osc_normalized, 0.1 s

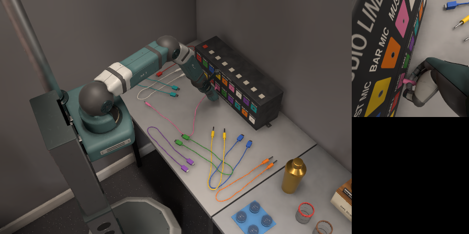R 669 239 43, 50 68 -54, 5 -64 -76, 1, tips 17 34 106, 19 56 108, 6 45 64. Base. Camera -37 -884 1497, 24 57 -78, 89 -46 -6

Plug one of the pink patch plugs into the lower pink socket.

[0.007, 0.002, 0.001, 0.000, 0.000, 0.000, 1.00, 0.000, 0.016, -0.010, 0.006, -0.016, -0.013, 0.000, 0.000, 0.000, 0.000, 0.000, 0.000]
